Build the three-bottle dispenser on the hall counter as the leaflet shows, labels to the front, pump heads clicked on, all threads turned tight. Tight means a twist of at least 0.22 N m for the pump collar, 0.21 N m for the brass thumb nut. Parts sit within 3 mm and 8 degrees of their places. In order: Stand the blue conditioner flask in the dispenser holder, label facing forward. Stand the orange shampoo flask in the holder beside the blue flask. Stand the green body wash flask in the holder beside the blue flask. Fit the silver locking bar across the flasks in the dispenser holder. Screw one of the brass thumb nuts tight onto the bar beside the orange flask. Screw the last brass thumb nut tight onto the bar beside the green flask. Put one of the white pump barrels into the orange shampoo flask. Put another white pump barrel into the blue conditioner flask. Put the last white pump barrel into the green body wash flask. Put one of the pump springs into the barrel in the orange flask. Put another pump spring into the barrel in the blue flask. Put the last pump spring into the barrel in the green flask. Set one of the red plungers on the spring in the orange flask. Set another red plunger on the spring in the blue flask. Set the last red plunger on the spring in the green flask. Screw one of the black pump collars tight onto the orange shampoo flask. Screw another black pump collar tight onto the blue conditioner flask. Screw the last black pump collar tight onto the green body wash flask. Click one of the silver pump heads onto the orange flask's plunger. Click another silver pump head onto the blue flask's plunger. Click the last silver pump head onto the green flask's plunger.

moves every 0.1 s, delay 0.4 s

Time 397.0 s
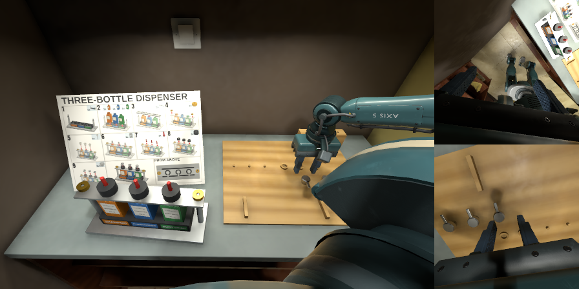C541 R569621356499600500400499502041e612534301 L405504255500600499582501557110e403479185 E465541

hold
hold
hold
R499511498500501500500
R498522497
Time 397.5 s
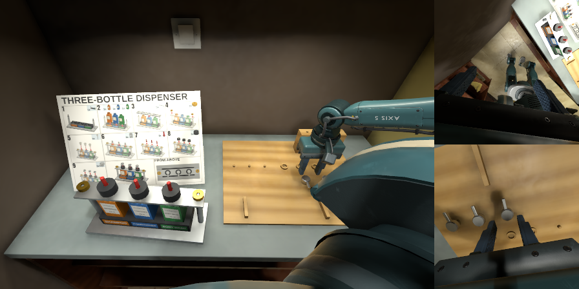C541 R571623357499600500400499503041e612534302 L405504255500600499582501557110e403479185 E465541

R498525498500501500500
R499521499
R500512500
R500504500
hold
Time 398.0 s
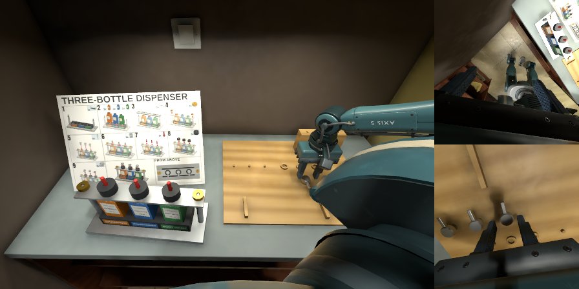C541 R571628356499600500400499504041e611535303 L405504255500600499582501557110e403479185 E465541

R500500500500500500477
R500500500
hold
hold
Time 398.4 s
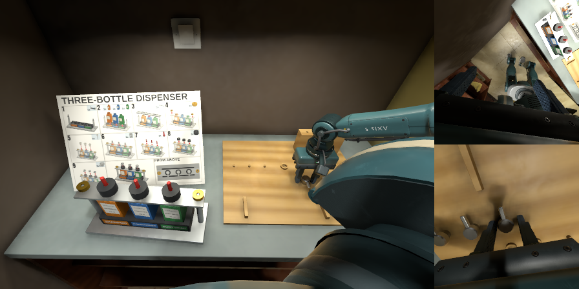C541 R571633356499600500400499504041e610537306 L405504255500600499582501557110e403479185 E465541

hold
hold
R499485499
R494471499
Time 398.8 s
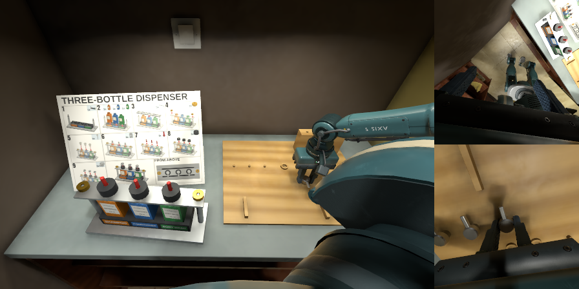C541 R571633356499600500400499504027e610537306 L405504255500600499582501557110e403479185 E465541

R476464495
R457467491
R445471488500501500500
R441475487
R439477486
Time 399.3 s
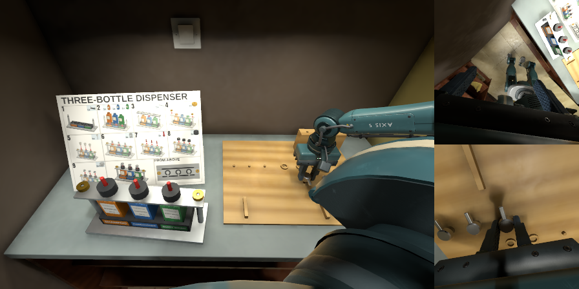C541 R569625356499600500400499504027e611535303 L405504255500600499582501557110e403479185 E465541

R438477486
R439477486500501500500
R439477486e463513538
R439477486500501501500
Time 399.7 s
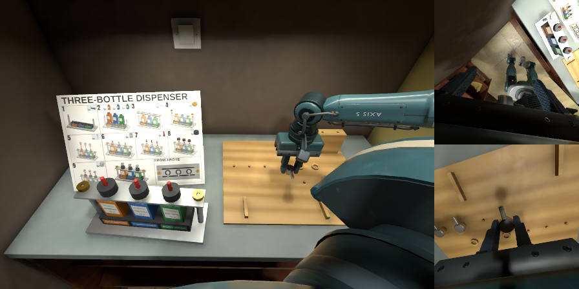C541 R546613350499600500400499505027e606539311 L405504255500600499582501557110e404479185 E465541

R438476487500501501500
R439478486
R439478486
R438478486500501500500e439500526
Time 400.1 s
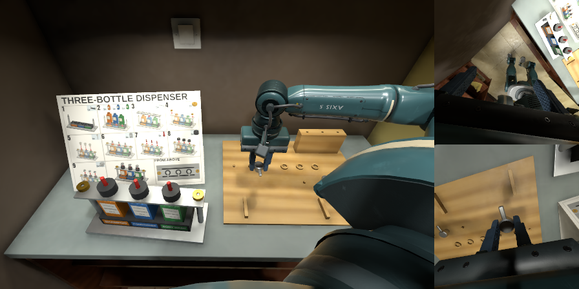C541 R521603344500600500400500506027e592545326 L405504255499600499582501557110e403479185 E465541

R439479486e437496520
R437482486500501501500e436493515
R436485486e435494509
R436488485
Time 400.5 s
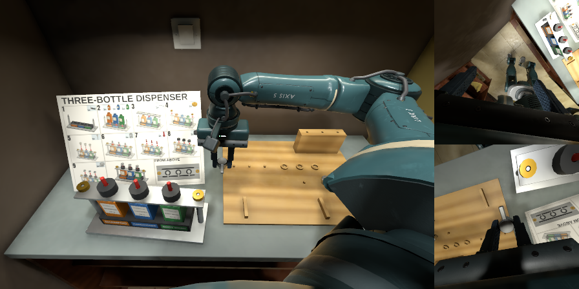C541 R499595339499600500400499506027e574547337 L405504255499600499582501557110e403479185 E465541

R435491485
R436496485500501500500
R438498486
R444501487
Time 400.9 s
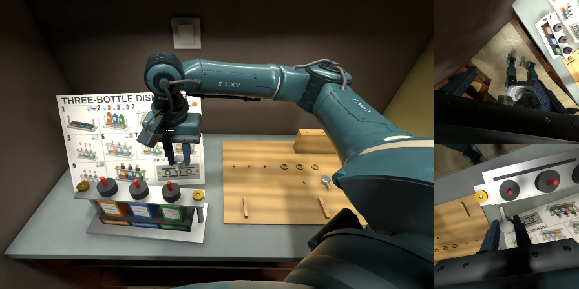C541 R470586332499600500400499508027e540544343 L405504255500600499582501557110e404479185 E465541

R454503490501500501500
R468507493
R480509497
R491508499
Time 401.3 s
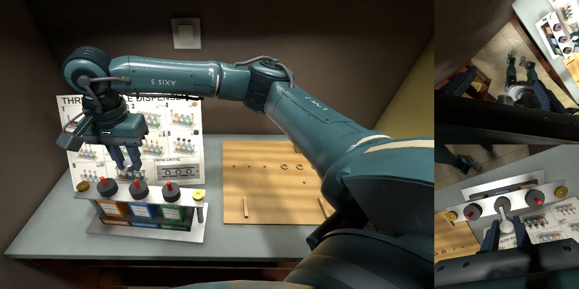C541 R444584326500600499400500509027e515543338 L405504255499600499582501557110e404479185 E465541

hold
hold
hold
hold
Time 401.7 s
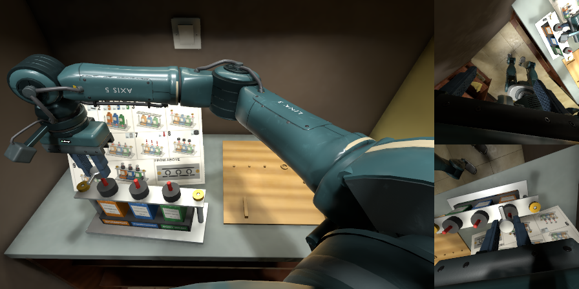C541 R432587323500600500400500509027e506543334 L405504255499600499582501557110e404479185 E465541

hold
R500501502500501500500
R500501505500502500500
R500502506500502500500
R500502506500502500500
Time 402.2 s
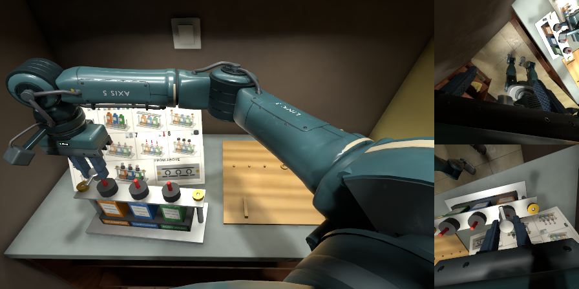C541 R431587323499600500400499509027e506543334 L405504255500600499582501557110e403479185 E465541

R500503504
R500504503
R500504501
R500504500
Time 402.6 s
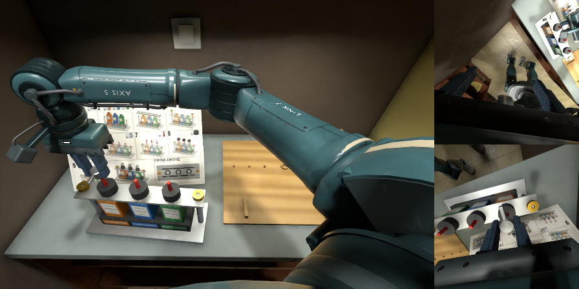C541 R431588325499600500401499511027e506543334 L405504255500600499582501557110e403479185 E465541

R500504500
R501504500
R501505500
R500507500
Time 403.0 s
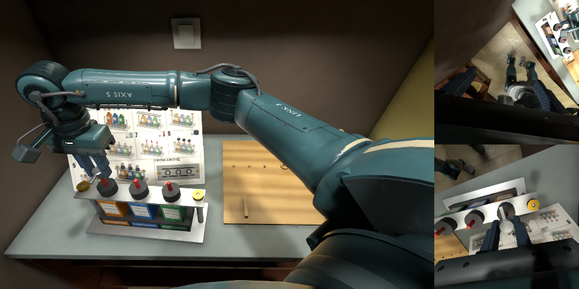C541 R431589326499600500401499512027e507544334 L405504255500600499582501557110e403479185 E465541

R500500500
hold
hold
hold
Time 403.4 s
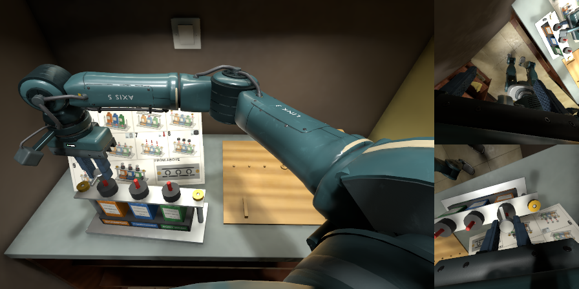C541 R431591326499600500401499512027e507545334 L405504255500600500582501557110e403479185 E465541

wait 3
R500502500
R500504500
R500506500
R500509501
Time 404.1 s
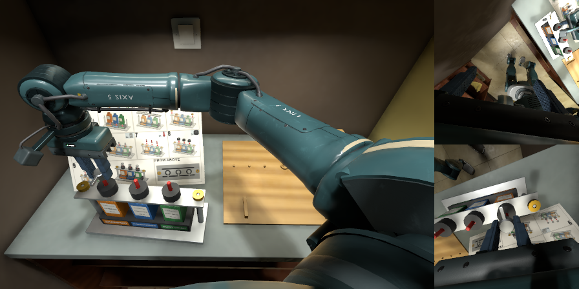C541 R432591326499600500401499512027e507545334 L405504255500600499582501557110e403479185 E465541

R500511501
R500511500
R501513500
R501515500
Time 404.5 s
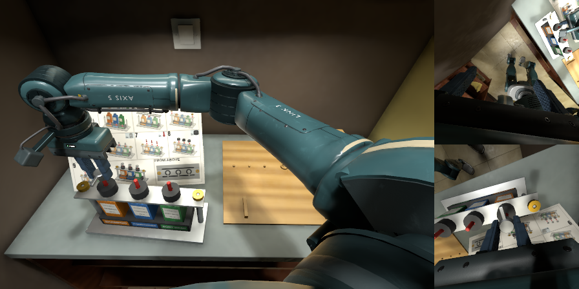C541 R431591326499600500401499512027e507545334 L405504255499600500582501557110e403479186 E465541

R501516501
R501518501
R501520501
R501519501
